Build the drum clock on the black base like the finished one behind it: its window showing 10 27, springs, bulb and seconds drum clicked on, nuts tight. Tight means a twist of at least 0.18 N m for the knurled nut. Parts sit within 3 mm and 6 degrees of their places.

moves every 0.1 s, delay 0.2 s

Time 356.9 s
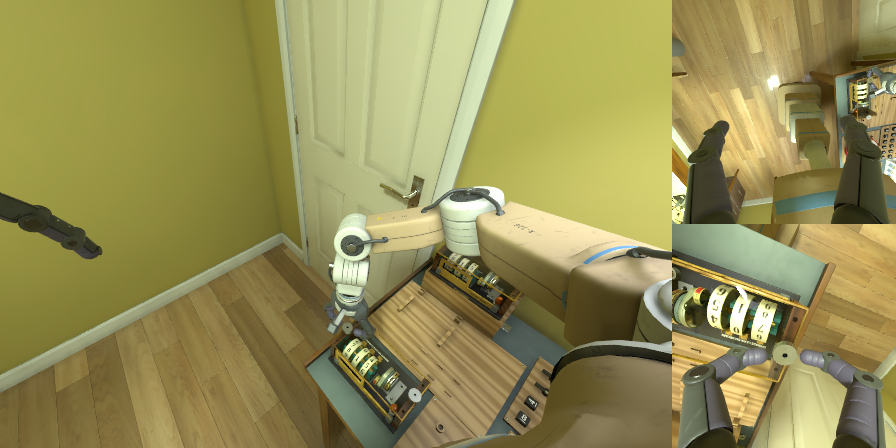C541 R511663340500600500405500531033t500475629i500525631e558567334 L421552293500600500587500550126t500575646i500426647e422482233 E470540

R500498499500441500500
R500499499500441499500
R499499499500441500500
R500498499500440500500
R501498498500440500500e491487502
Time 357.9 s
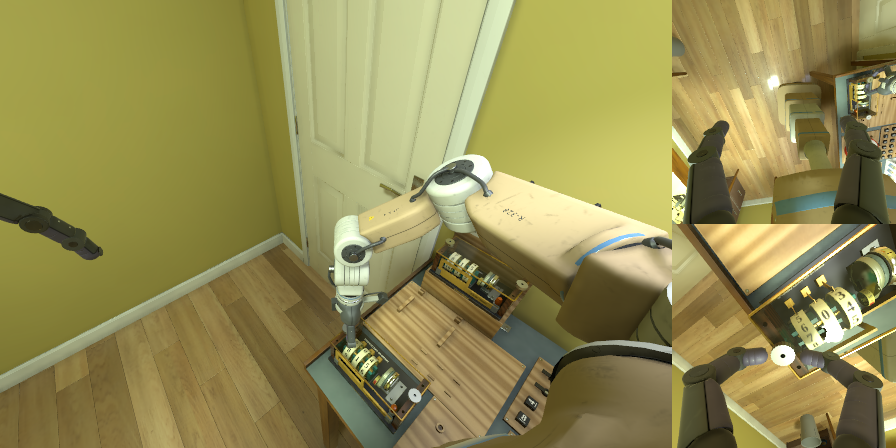C541 R511663340500600500531500405033t500475629i500525631e551556336 L421552293500600500587500550126t500575646i500426647e422482233 E470540

R501499498500441500500e497500500
R500499498500441500500e500504499
R501499498500441500500e500503499
R500498499500440500500e498499500
R500499499500441500500e497501500
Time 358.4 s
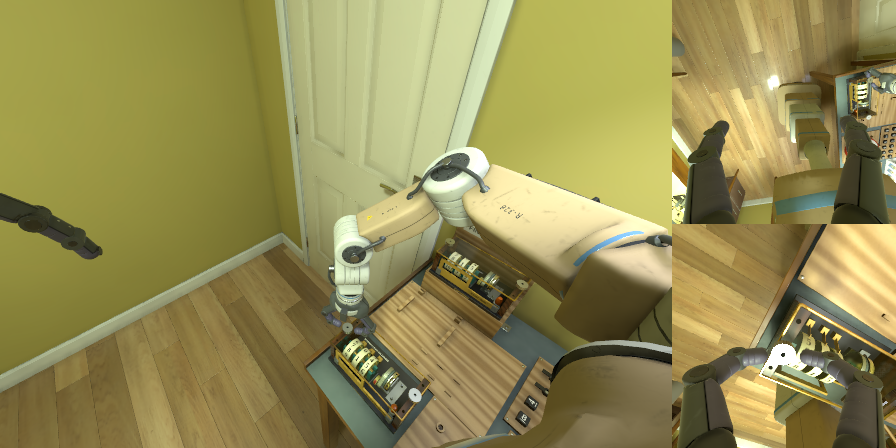C541 R511663339500600500599500485033t500475629i500525631e551556336 L421552293500600500587500550126t500575646i500426647e422482233 E470540

R500498499500440500500e499502499
R500498499500441501500t500506500i500495500
R500500499500441501500
R500500499501444500500i500495500
R500499499501465500500i500495500
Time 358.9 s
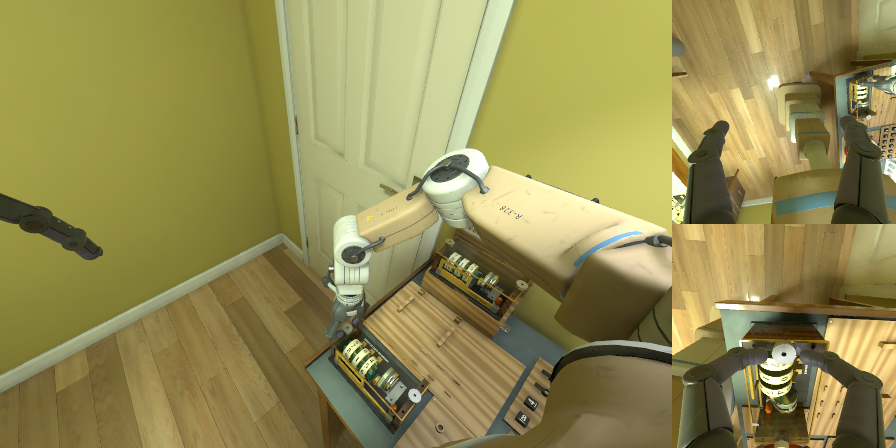C541 R511664339500600500558500581028t500478630i500523631e550554336 L421553293500600500587500550126t500575646i500426647e422483234 E470540

R500499498500487500500t500497500i500499500
Rt500500499i500495498
Rt500504498i500490495
R501498498500500500500t500505498
R500498498500511500500t500505498i500489495
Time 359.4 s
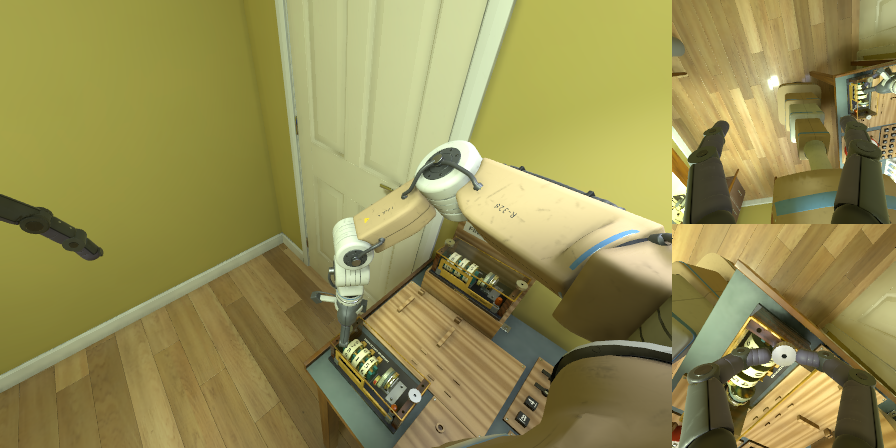C541 R511664340500600500520500598022t500480629i500518630e548553336 L421553293500600500587500550126t500575646i500426647e422483233 E470540

R500499498500534500500t500505497i500488494
R500499498500552500500t500506497
R500499498500560500500t500508497i500486493
R500499498500560500500
R500499498500560500500
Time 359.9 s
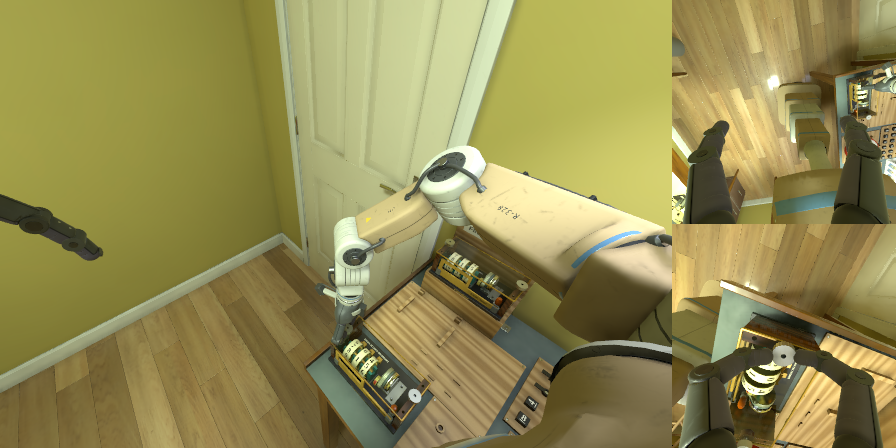C541 R511664340500600500575500566020t500481629i500518630e551557336 L421552292500600500587500550126t500575646i500426647e422482233 E470540

R500499498500560500500
R500499498500561499500
R500499498500560499500
R500499499500560500500
R500499499500558500500
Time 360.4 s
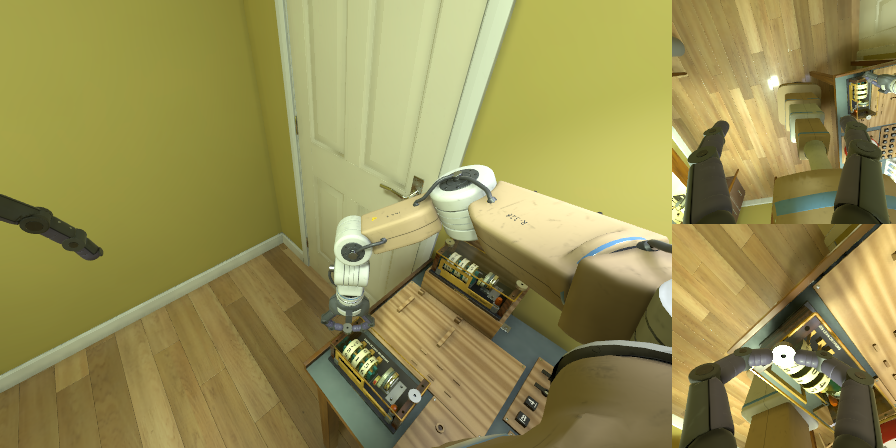C541 R511664339500600500592500461020t500481629i500518630e555563335 L421553293500600500587500550126t500575646i500426647e422483233 E470540

R500499499500560499500
R501499499500559499500
R501499499500558500500
R501499499500559500500
R501499499500559500500
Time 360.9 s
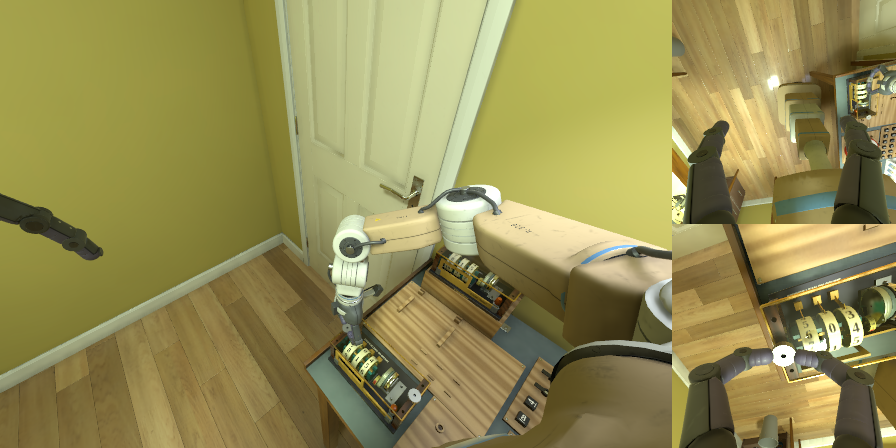C541 R511664340500600500518500402020t500481629i500518630e558570333 L421553293500600500587500550126t500575646i500426647e422483234 E470540

R501499499500559500500e499508497
R501500499500559500500e497502500
R501500498500560500500e497501500
R501499498500560500500e498500500
R501499498500559500500e497499500
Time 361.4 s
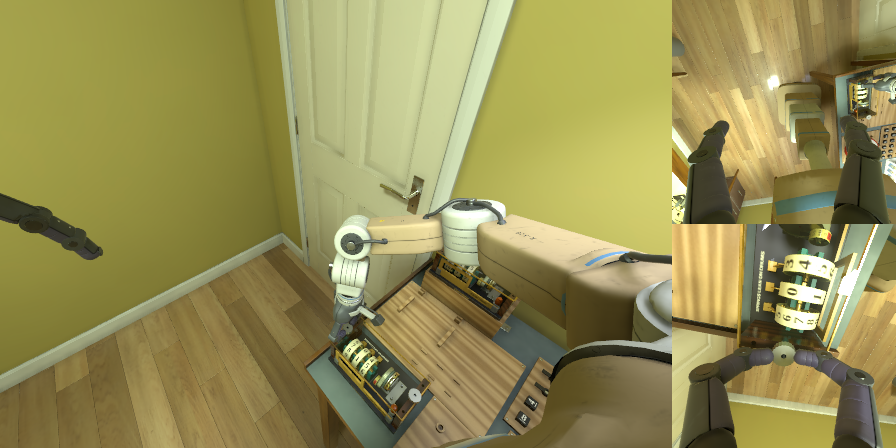C541 R511664340500600500420500439020t500481629i500518630e559572332 L421552293500600500587500550126t500575646i500426647e423482234 E470540

R501499498500560500500
R501499498500559500500e498500500
R501500498500559501500
R501500498500558501500e499500500
R501499498500560500500
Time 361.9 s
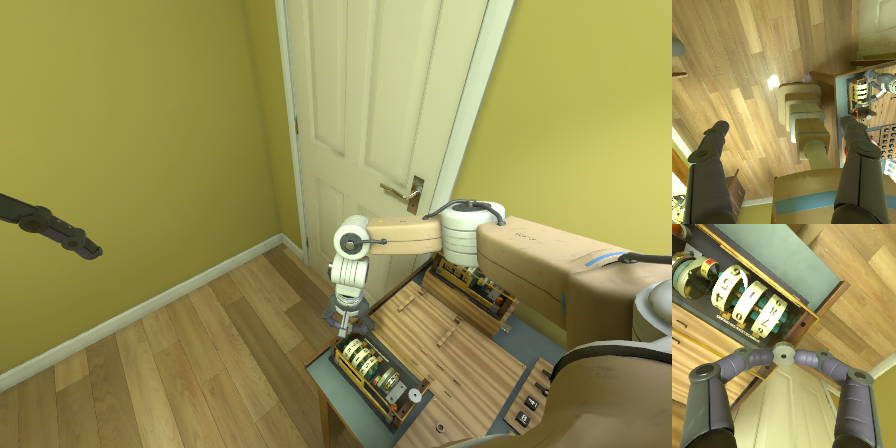C541 R511664340500600501415500553020t500481629i500518630e559573331 L421552293500600500587500550126t500575646i500426647e423482233 E470540

R501499498500559500500t500504499i500491497
R501500498500559501500t500501500i500499500
R501500498500549501500t500498500i500502500
R500499498500524500500t500496500i500504500
Rt500495500i500504499
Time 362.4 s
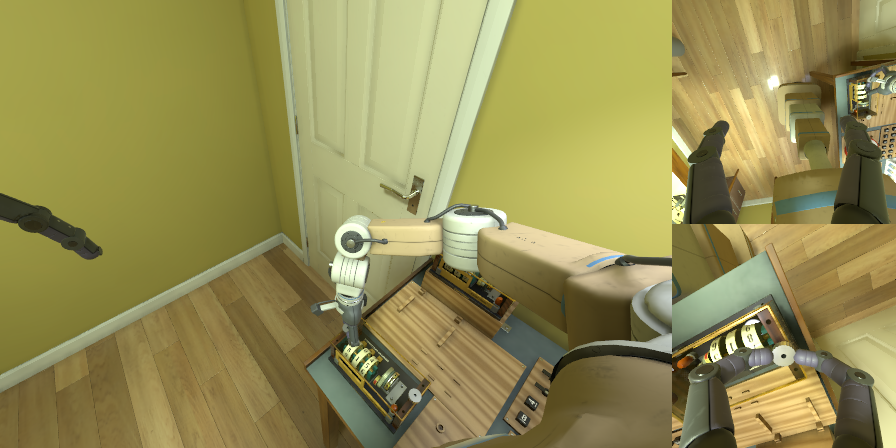C541 R511664340500600500503500600022t500480629i500519631e560577329 L421552293500600500587500550126t500575646i500426647e422482234 E470540

hold
Ri500502500
Ri500502500
R500498499500497500500t500500501i500501501
R500497498500478500500t500500501e497493504
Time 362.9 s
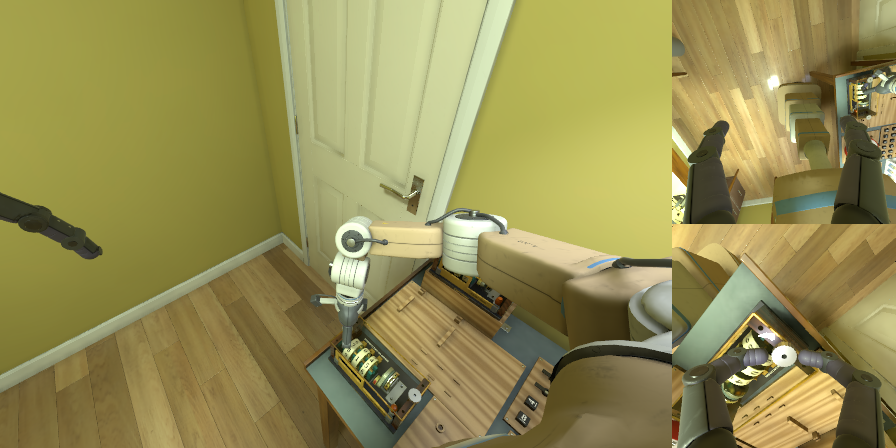C541 R511664340500600500509500600031t500475629i500523630e560577329 L421552293500600500587500550126t500575646i500426647e422482234 E470540

R500496498500456500500
R500497498500443500500e495483508
R500498498500441500500
R500498499500442500500
R500498499500440500500e495488504
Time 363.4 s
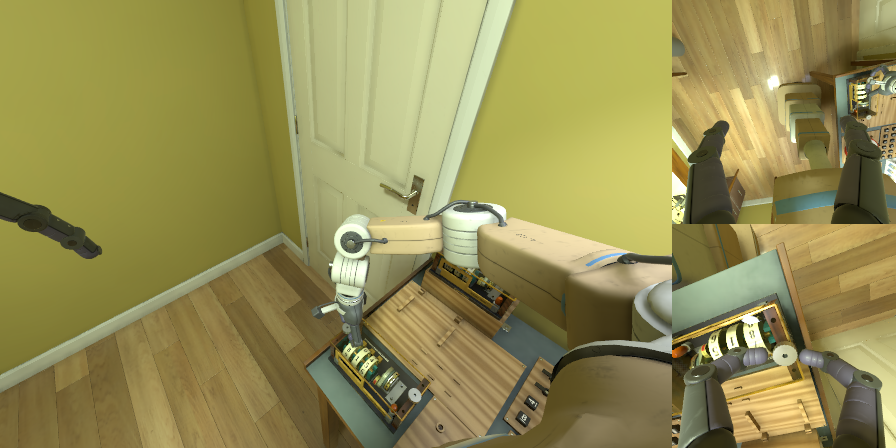C541 R511663339500600500447500585032t500475630i500524631e559571332 L421552293500600500587500550126t500575646i500426647e422482234 E470540

R501498498500441500500
R500498498500441500500
R500499499500441500500
R500499499500441500500
R500498499500440500500
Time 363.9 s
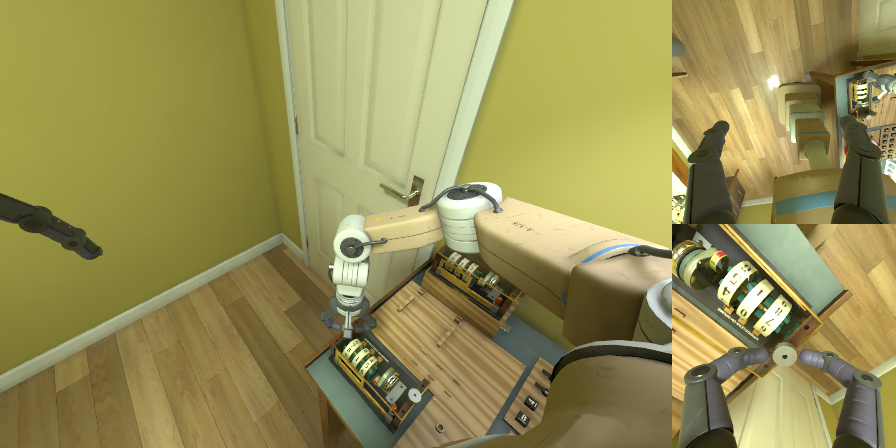C541 R511664339500600500400500491032t500475630i500524631e557566334 L421552293500600500587500550126t500575646i500426647e422482234 E470540

R500498499500441500500
R500498498500441500500
R500498498500442500500
R500498499501440500500e490487502
R500499499501441500500
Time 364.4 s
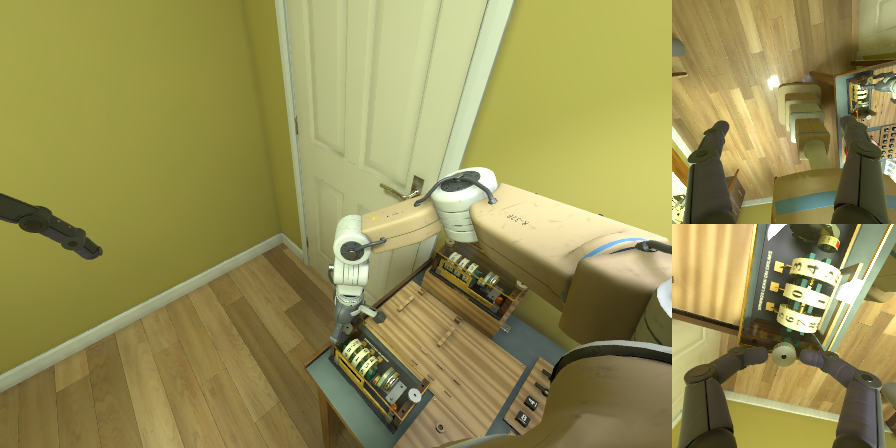C541 R511663339500600500474500403032t500475630i500524631e554560335 L421552293500600500587500550126t500575646i500426647e422482234 E470540

R500498498500440500500
R501498498500441500500e495494500
R501498499500441500500e496498500
R500499499500441500500e498501500
R500499499500440500500e498502500
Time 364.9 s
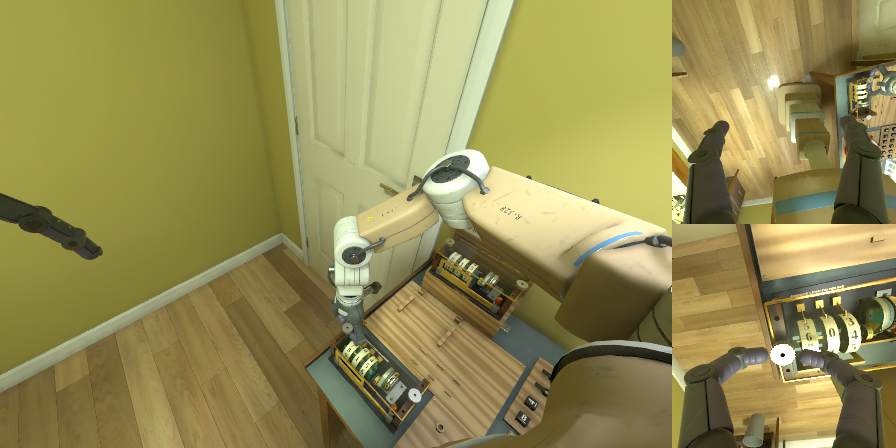C541 R511664339500600500567500425032t500475630i500524631e551556336 L421552293500600500587500550126t500575646i500426647e422483234 E470540

R500498499500440500500e498501499
R500498499500441500500e498500499
R500499498500441500500e499501499
R500499498500440500500e500502499
R500498499500441501500t500505500i500495500
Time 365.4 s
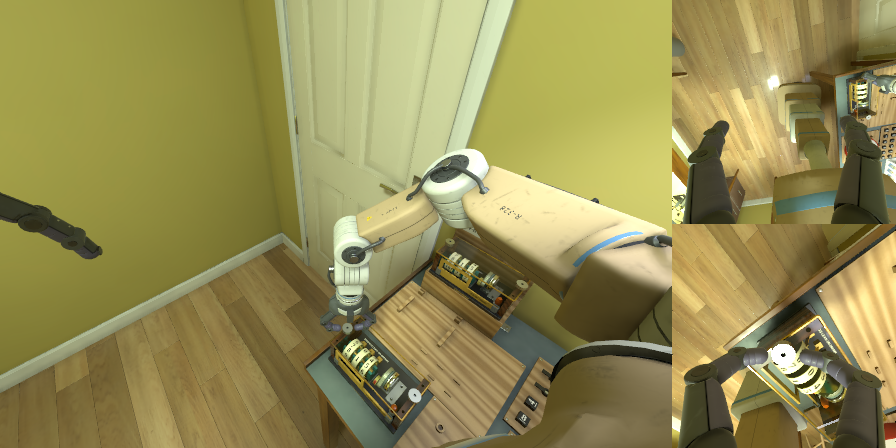C541 R511663339500600500596500527032t500475630i500524631e551556336 L421552293500600500587500550126t500575646i500426647e422482234 E470540

R500499499500441500500
R500500498501444500500t500505500i500495500
R500500499501463500500i500499500
R500499499500485500500t500502500
Rt500498499i500497498
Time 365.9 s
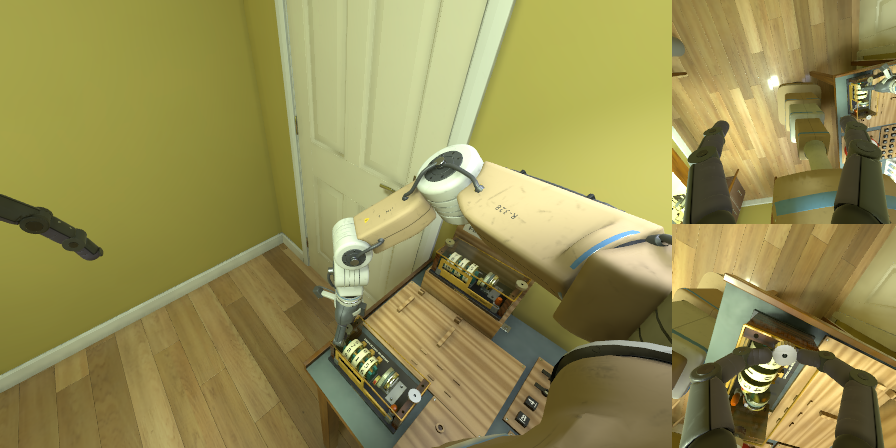C541 R511664339500600501522499598023t500480630i500520631e548553336 L421553293500600500587500550126t500575646i500426647e422483234 E470540

R501498499500500500500t500502498i500491496
Rt500505496i500486493
R500498498500503500500t500507496i500486493
R500499497500522500500t500508496i500486493
R500499497500545500500
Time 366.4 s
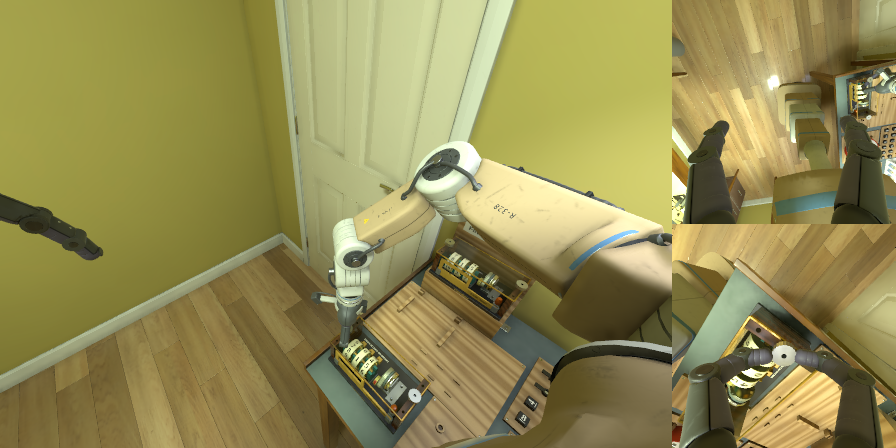C541 R511664340500600500520500598021t500481629i500518630e548553336 L421552293500600500587500550126t500575646i500426647e422483233 E470540

R500499498500557500500
R500499498500560500500i500486493
R500499498500559500500
R500499498500560500500
R500499498500559500500
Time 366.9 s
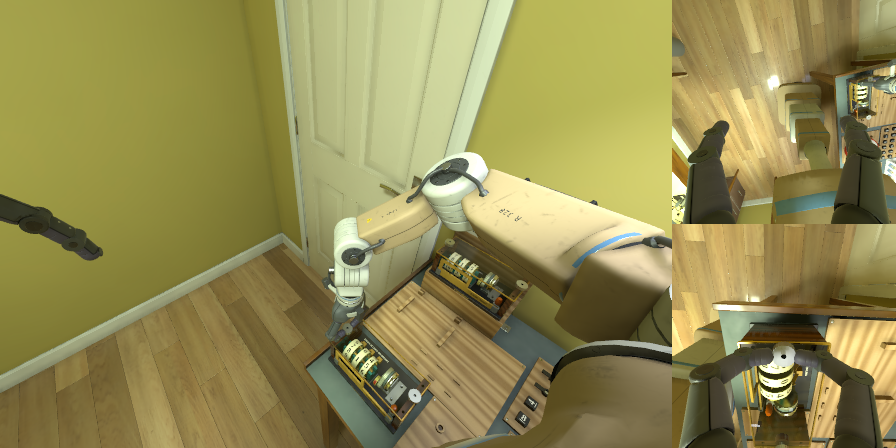C541 R511664339500600500593500537020t500481629i500518630e552559335 L421552293500600500587500550126t500575646i500426647e422483233 E470540

R500499498500560500500
R500499498500559500500
R500499498500559500500
R501499499500559500500
R501499499500559499500
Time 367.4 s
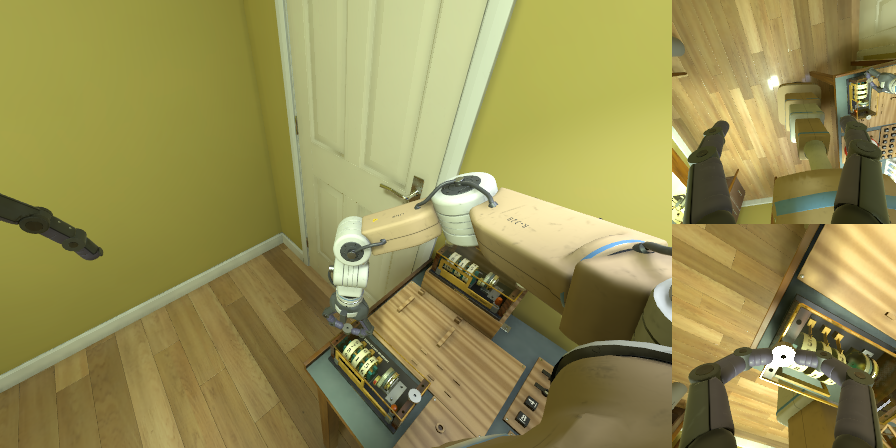C541 R511665339500600500582500442020t500481629i500517630e556566334 L421552293500600500587500550126t500575646i500426647e422483233 E470540

R501499499500558499500
R501499499500560500500
R501499499500560500500
R501499498500560500500
R501499498500559500500e499505498
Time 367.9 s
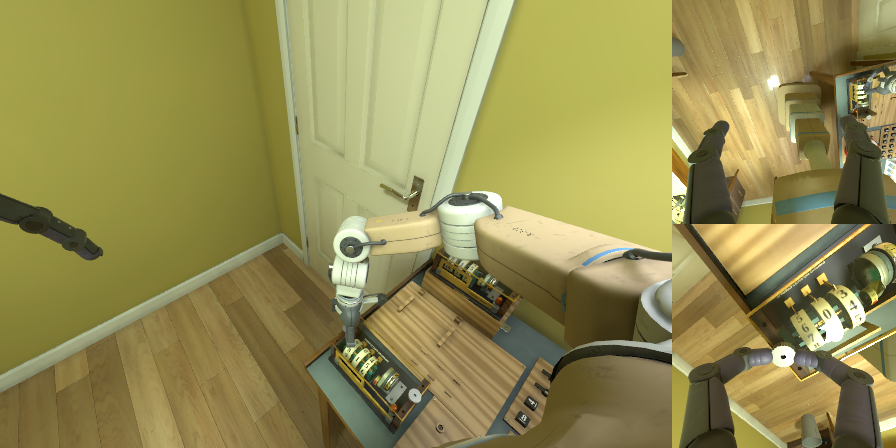C541 R511665340500600500474500403020t500481629i500517630e559572332 L421552293500600500587500550126t500575646i500426647e422483234 E470540

R501499498500559500500e498501500
R501499498500560500500e498499501
R501499498500559500500
R501499498500559500500e498500500
R501499497500559500500
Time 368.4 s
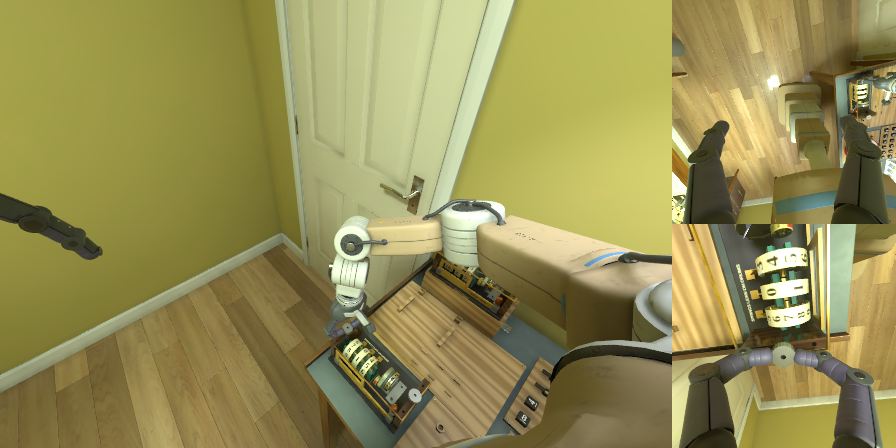C541 R511664340500600500405500468020t500481629i500517630e559573331 L421552293500600500587500550126t500575646i500426647e423482233 E470540

R501499497500560500500e498499500
R501499497500559500500e497497501
R501499497500559500500
R501499497500559500500t500506498i500488495e499505497
R501499497500558500500t500502499i500495498
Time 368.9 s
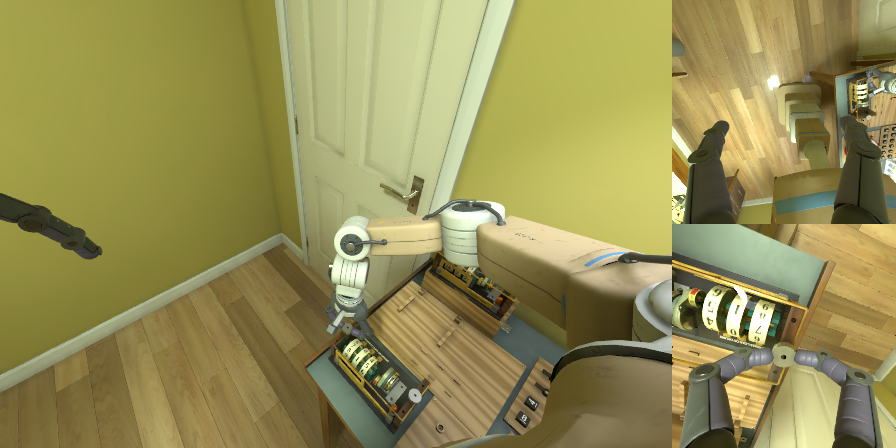C541 R511664340500600501430500571020t500481629i500518630e559574331 L421552292500600500587500550126t500575646i500426647e422482233 E470540

R500499497500556500500t500499500i500501500
R500499498500536500500t500497500i500503500
R500499498500515500500t500495500i500504500
Rt500494501i500505500
Rt500497501
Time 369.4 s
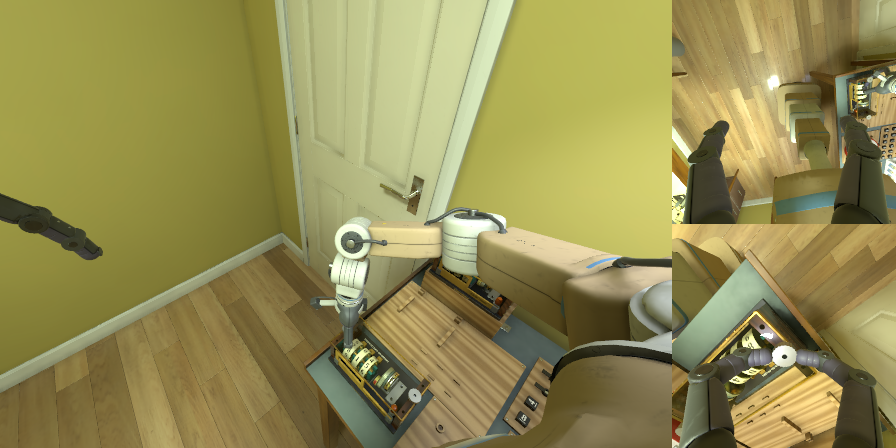C541 R511665339500600500509500600025t500479629i500520630e559577329 L421552293500600500587500550126t500575646i500426647e422482233 E470540

hold
hold
R500497499500476501500
R500496499500452501500
R500496499500443500500
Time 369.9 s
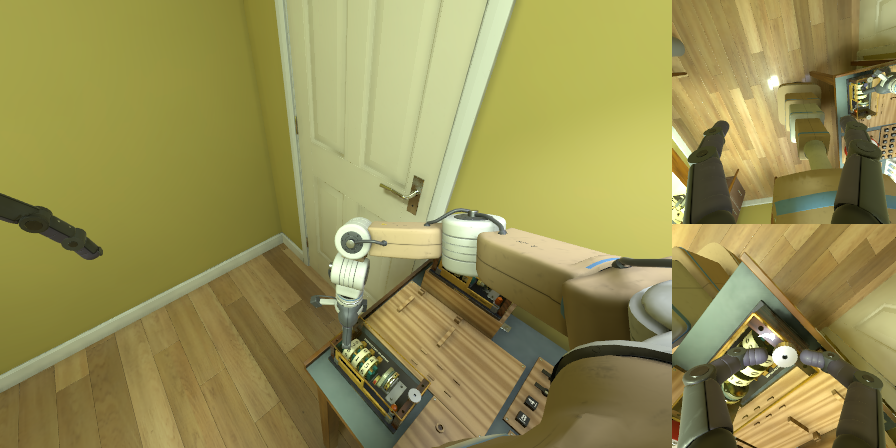C541 R511665339500600500506500600033t500475630i500525630e560576329 L421552293500600500587500550126t500575646i500426647e422483234 E470540

R500497498500443500500e495488506
R499498498500442500500
R500498499500441500500
R500498498500442500500
R500498499500442500500
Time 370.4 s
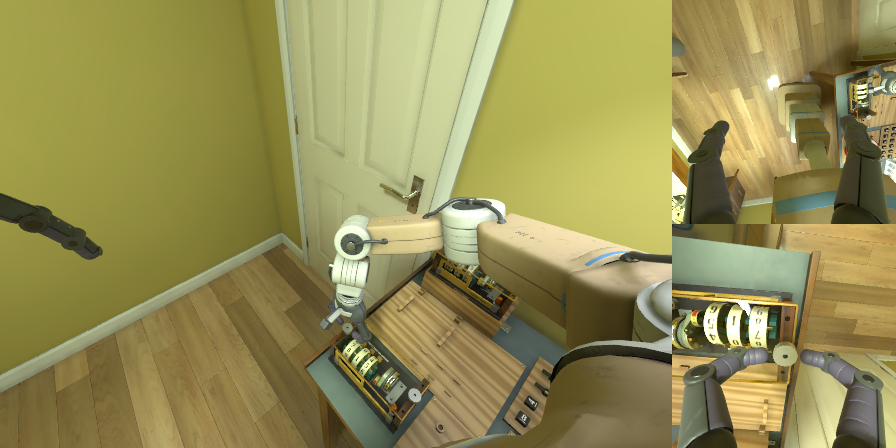C541 R511664339500600500411500546033t500475630i500525630e558571332 L421552293500600500587500550126t500575646i500426647e422482234 E470540

R500499498500443500500e494488504
R500498499500443500500
R500498499500442500500
R500498499500443500500
R501499498500443500500
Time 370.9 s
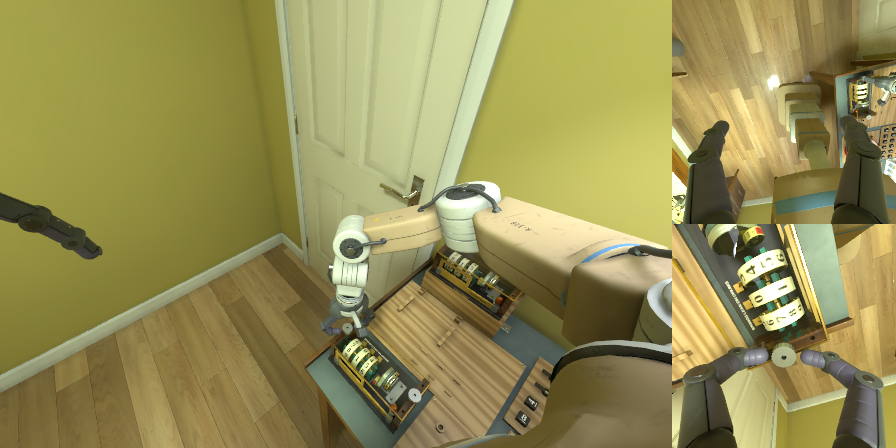C541 R511664339500600500412500452033t500475630i500525630e556565334 L421552293500600500587500550126t500575646i500426647e422482234 E470540

R500498498501443500500e491487503
R500498498500442500500
R500498499500442500500
R500498499500442500500
R500499498500443500500
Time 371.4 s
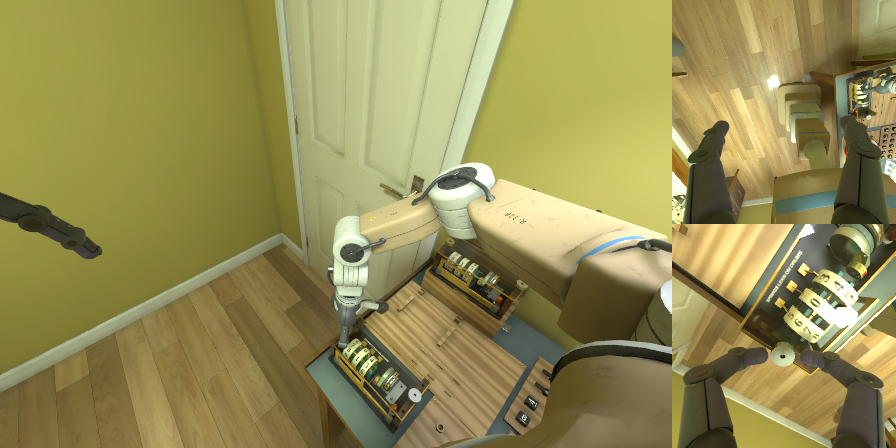C541 R511664339500600500499500400033t500475630i500525630e553559336 L421552293500600500587500550126t500575646i500426647e423482234 E470540

R500499499500442500500
R500498499500442500500e496496500
R500498499500443500500e499500499
R501499499500443500500e500502499
R500499499500443501500e499501500
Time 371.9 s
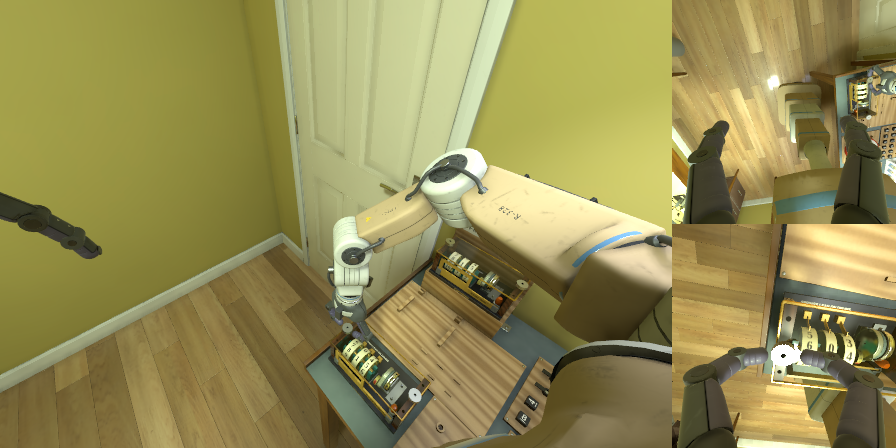C541 R511663339500600500588500452033t500475630i500525630e551556336 L421552293500600500587500550126t500575646i500426647e422482234 E470540

R500499498500442500500e499500500
R500498498500442500500e499500499
R500498499500442500500t500507500i500495500e498499499
R500499499500443500500
R500500498500446500500i500495500
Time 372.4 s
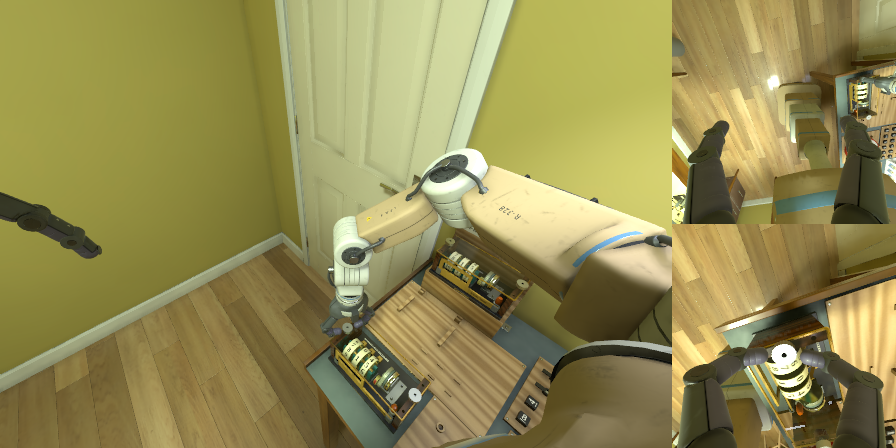C541 R511664339500600500585500553033t500475630i500525630e550556336 L421552293500600500587500550126t500575646i500426647e422483234 E470540

R500499499501466501500i500495500
Rt500498499i500497499
R501499499500498500500t500501497i500492496
Rt500506496i500488493
Ri500488494
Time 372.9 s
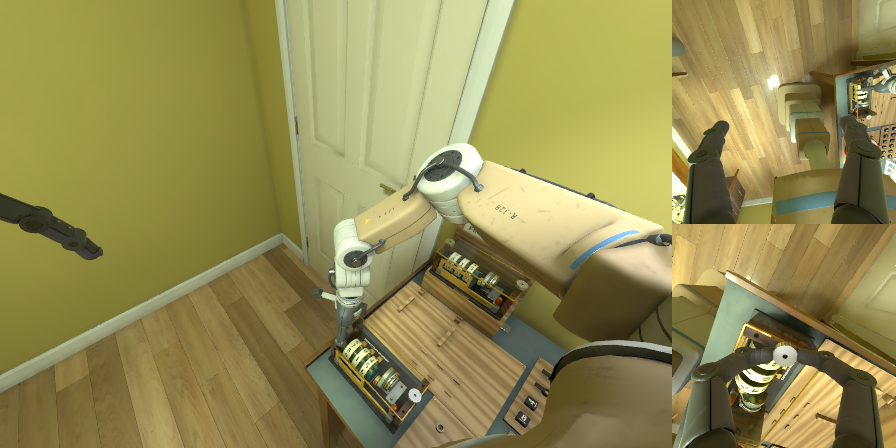C541 R511664340500600500537500593023t500480629i500519630e549554336 L421552293500600500587500550126t500575646i500426647e422483234 E470540

R500498498500504500500t500509496i500486493
R500499498500524500500t500514493i500478487
R500501498500546500500t500515491i500476484
R500501498500555500500t500517490i500473483
R500501498500557500500
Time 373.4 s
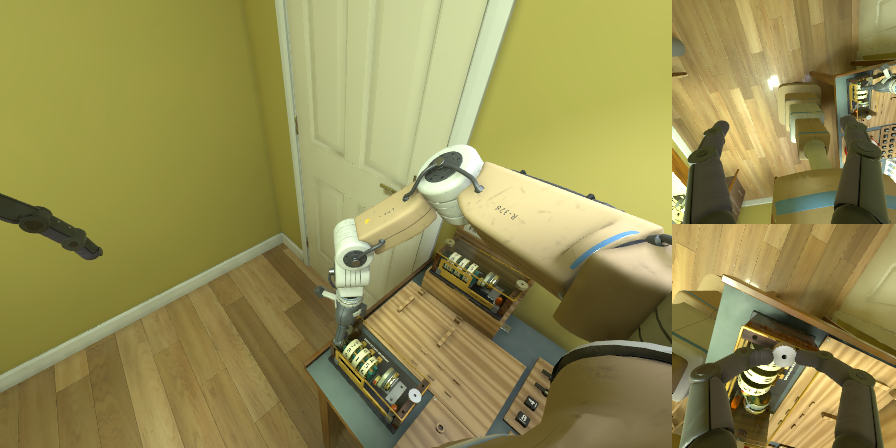C541 R511665339500600500559500581020t500482629i500519629e550556336 L421552293500600500587500550126t500575646i500426647e422483233 E470540

R501501498500558500500t500517491
R501501498500558500500
R501501498500557500500
R501501498500558500500
R501501498500558500500
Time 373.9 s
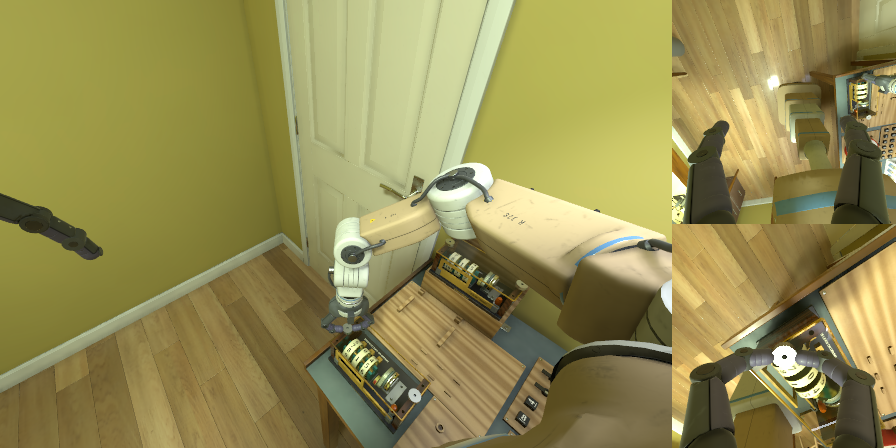C541 R511665340500600500597501477020t500482629i500518629e555563335 L421552293500600500587500550126t500575646i500426647e422483234 E470540

R501502498500557500500
R501502498499549500500
R502501498499538500500
R502501498500534499500
R501502498500533499500
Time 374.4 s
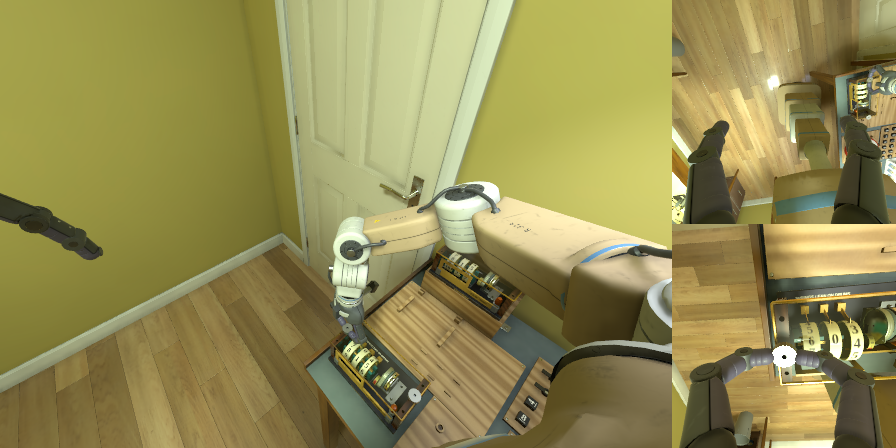C541 R511665340499600500540500409020t500482629i500518629e557568333 L421552293500600500587500550126t500575646i500426647e422483234 E470540

R501502498500533500500
R502501498500533500500
R502501497500532500500
R501502497500532500500
R501501497500533500500
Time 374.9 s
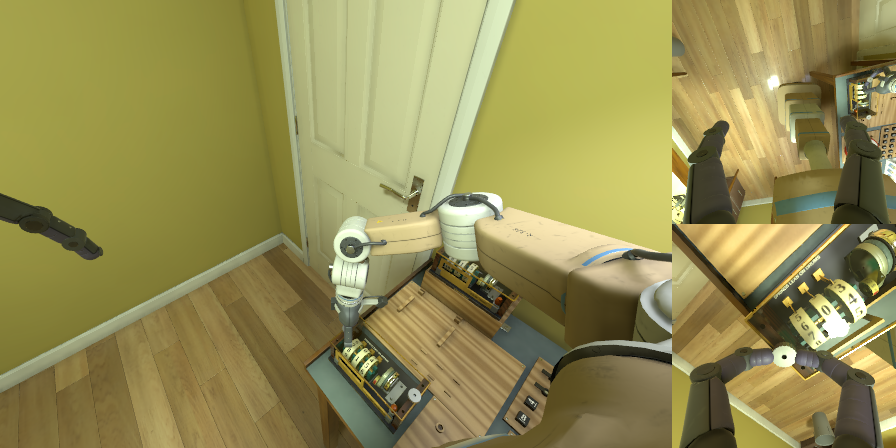C541 R511665340500600500487500401020t500482629i500518629e558571332 L421552293500600500587500550126t500575646i500426647e422483234 E470540

R501501497499533500500
R501501498500532500500e497503499
R501501498500531499500
R501501498500524499500
R501501498500516500500
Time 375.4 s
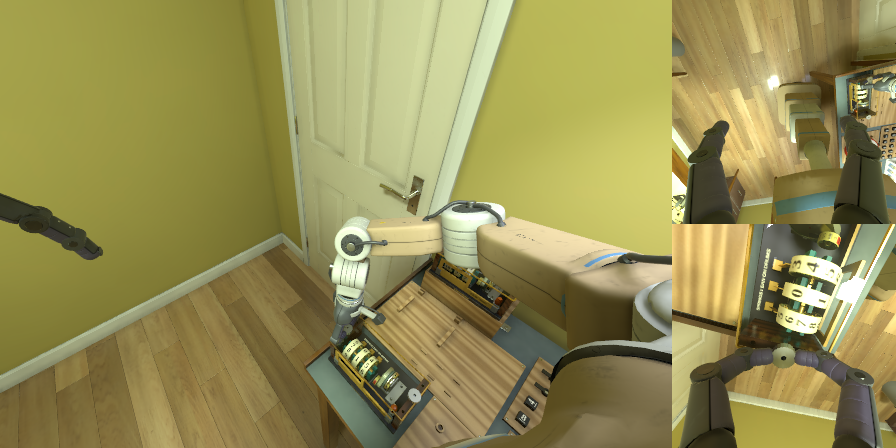C541 R511665340500600500430500429019t500482629i500518629e559573331 L421552293500600500587500550126t500575646i500426647e422483234 E470540

R501501498501513500500
R501501498501512500500
R501501498500511499500
R500498499500499500500
hold
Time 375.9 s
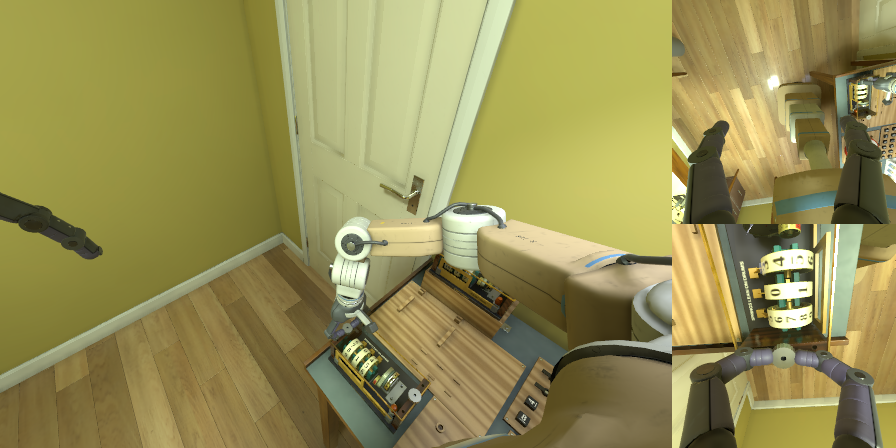C541 R511665340499600500416499446019t500482629i500518629e559575331 L421552293500600500587500550126t500575646i500426647e422483234 E470540

hold
hold
R500499498
hold
R500499498501507499500
R500499498501514499500e495497501
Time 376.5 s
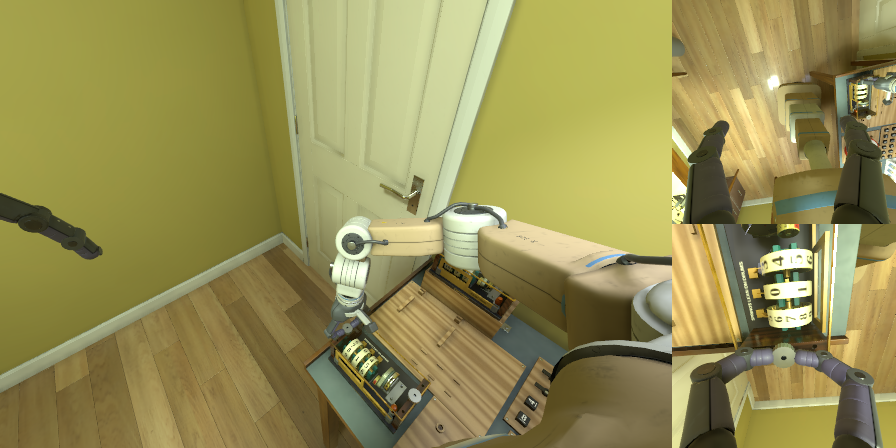C541 R511665340499600500417499444019t500482629i500518629e560574331 L421552293500600500587500550126t500575646i500426647e422482234 E470540

R500499498501518499500
R500499498500518499500
R500499498500512500500
hold
hold
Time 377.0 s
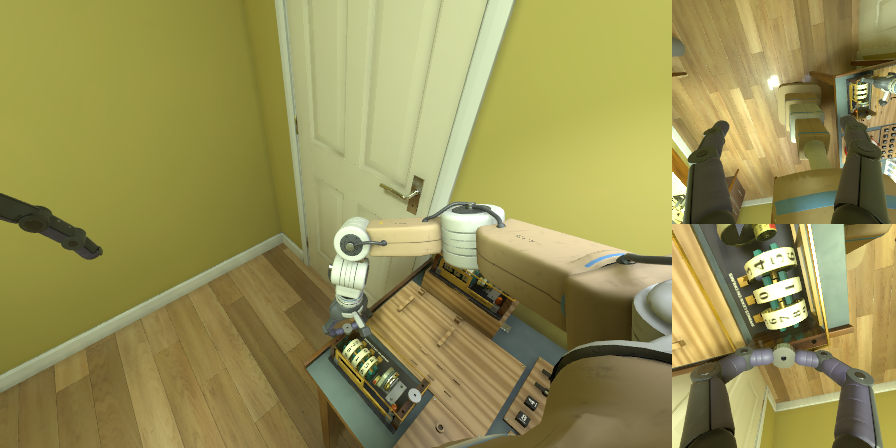C541 R511665339500600500406500467019t500482629i500518629e559574330 L421552293500600500587500550126t500575646i500426647e422483234 E470540

Rt500514492i500478487
Rt500506497i500491496
Rt500499500i500500501
Rt500497500i500503500
Rt500495500i500505500
Rt500495500i500506500
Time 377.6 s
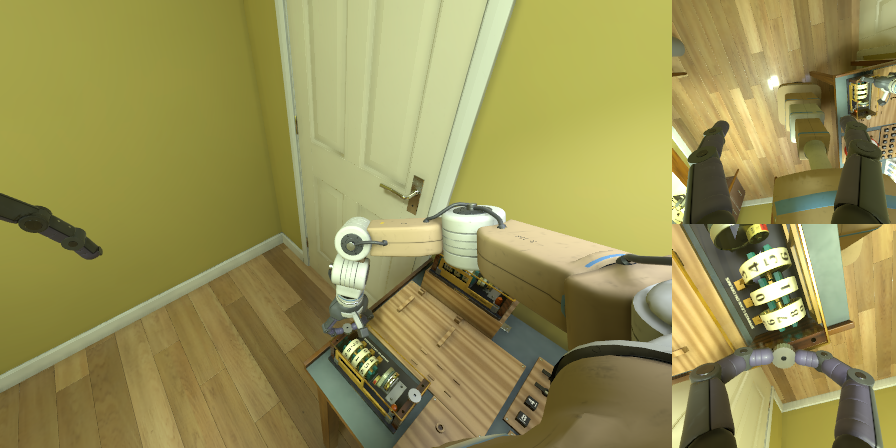C541 R511665339500600500405500468021t500480629i500518630e559574330 L421552293500600500587500550126t500575646i500426647e422482234 E470540

Rt500496500
hold
hold
Rt500500501
hold
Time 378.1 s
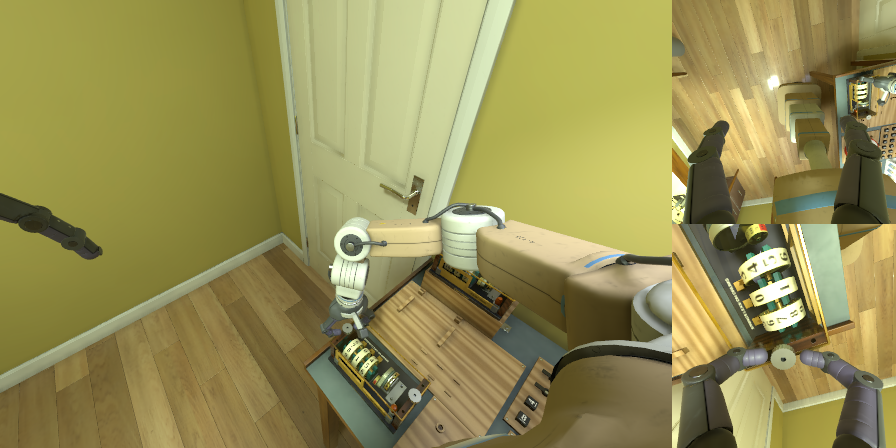C541 R511665339500600500405500468033t500475630i500525630e559574330 L421552293500600500587500550126t500575646i500426647e422483234 E470540

hold
R500490499e497491504
R500481498e498483508
R500473494e499478510
R500467489t500494500i500506501e499474510
R499461482t500490506i500518515e498469510
R499458476t500486513i500516515e495463510
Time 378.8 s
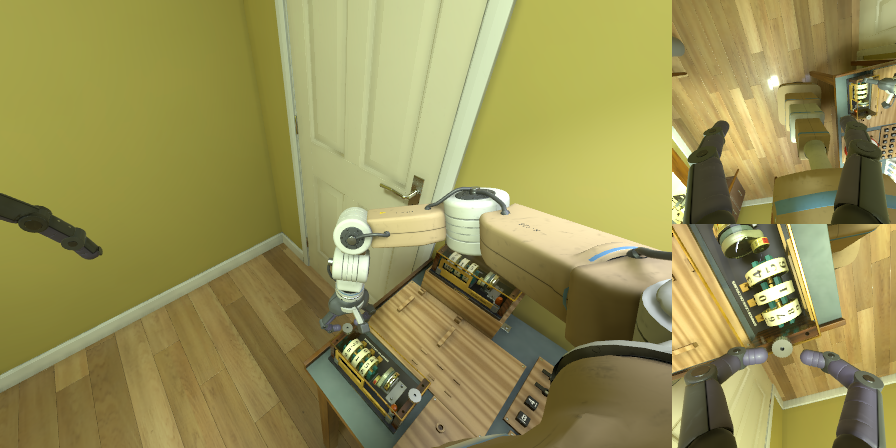C541 R511653337500600501405500468039t500472631i500528631e560566334 L421552293500600500587500550126t500575646i500426647e422483233 E470540

R499460475t500488513i500512511e493463508
R499462477e492463506
R499471482e493471503
R500480487t500499500e493480501
R500489492t500498500e496488500
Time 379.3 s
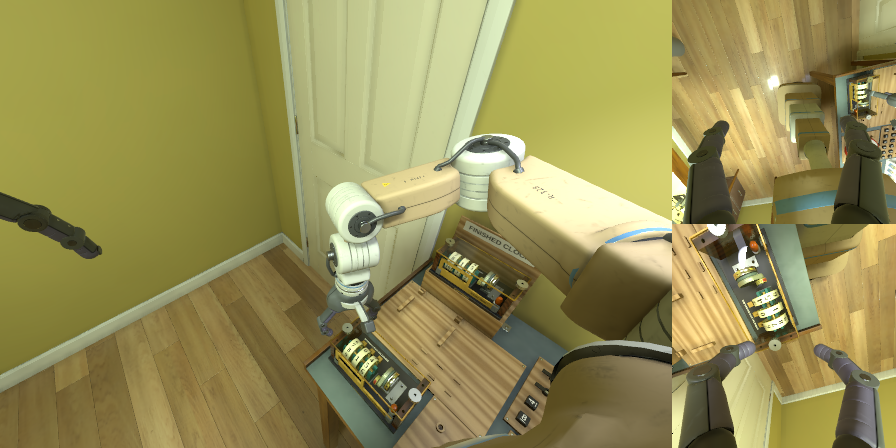C541 R511635327500600501405500468068t500458645i500543645e558547338 L421552293500600500587500550126t500575646i500426647e423482234 E470540

R500496496t500499500
Rt500499500
R500499499
hold
hold
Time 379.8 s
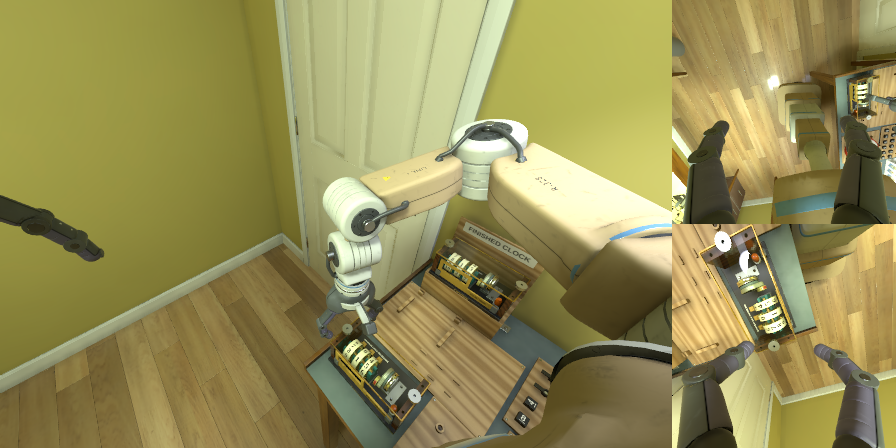C541 R511634325500600500405500468070t500456645i500543645e557545338 L421553293500600500587500550126t500575646i500426647e422483234 E470540

hold
hold
hold
hold
hold
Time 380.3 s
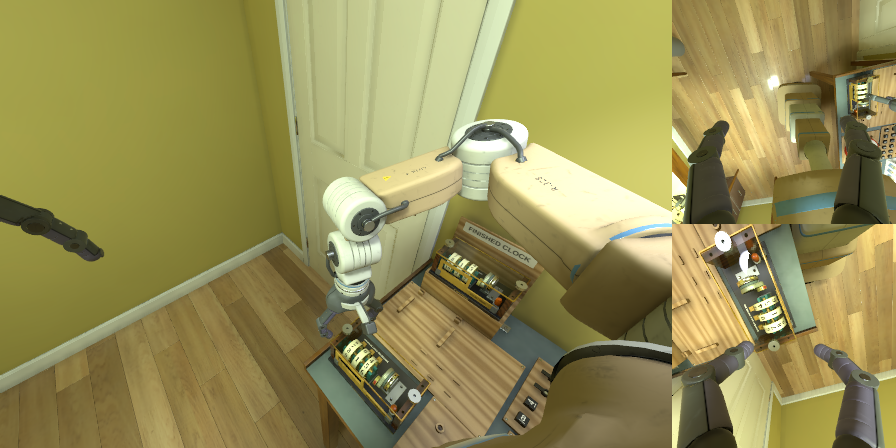C541 R511634325500600500405500468070t500456645i500543645e557545338 L421553293500600500587500550126t500575646i500426647e422483234 E470540

hold
hold
hold
hold
hold
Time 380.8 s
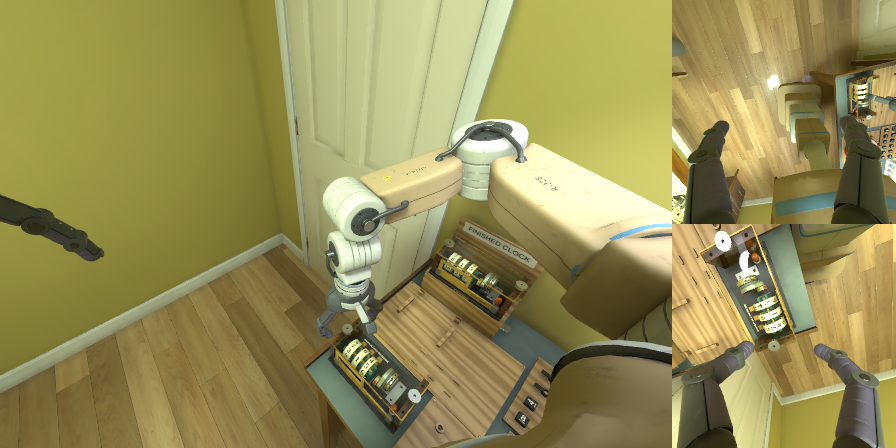C541 R511634325500600500405500468070t500456645i500543645e557545338 L421553293500600500587500550126t500575646i500426647e422483234 E470540

done
